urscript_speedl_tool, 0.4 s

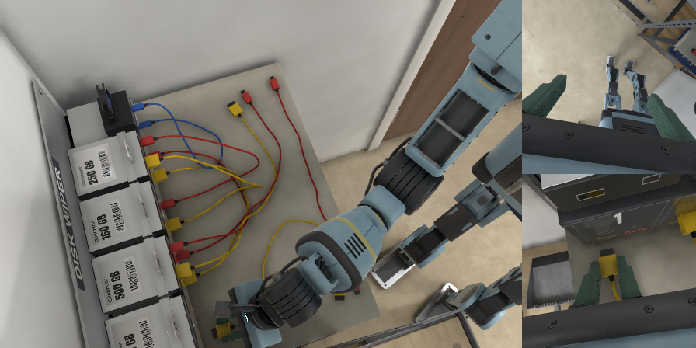R -66 982 66, -55 81 -18, -32 -1 95, 23. L 472 645 -75, 0 100 0, -66 0 75, 110. Camera 1030, 0 93 36, 100 0 0

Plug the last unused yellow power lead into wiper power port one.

speedl(in_tool([0.010, -0.002, 0.025, 0.00, 0.00, 0.00]), a=5) # right
rq_move(255) # right
speedl(in_tool([0.000, 0.000, 0.000, 0.00, 0.00, 0.00]), a=5) # left
rq_move(0) # left
